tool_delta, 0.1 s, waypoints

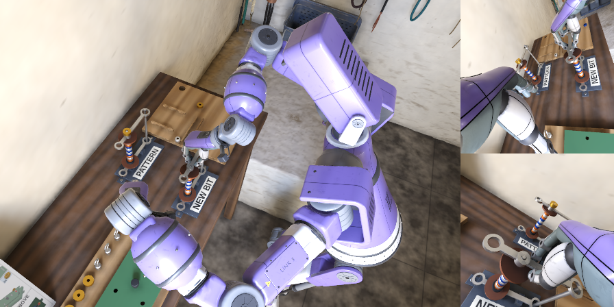R 17 973 714, -5 100 -3, -91 -3 42, 2, tips 15 37 124, 23 54 125, 6 55 124, -10 42 57. L -107 890 484, 0 100 0, 15 0 -99, 96, tips 15 12 123, 21 -106 124, 4 -106 125, -13 -107 122. Base. Camera 1156, 10 78 61, 99 -13 0

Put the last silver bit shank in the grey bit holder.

R500500500500500500502t500499500i500501500m500501500r500500500 L499499500500500499500 B500500500
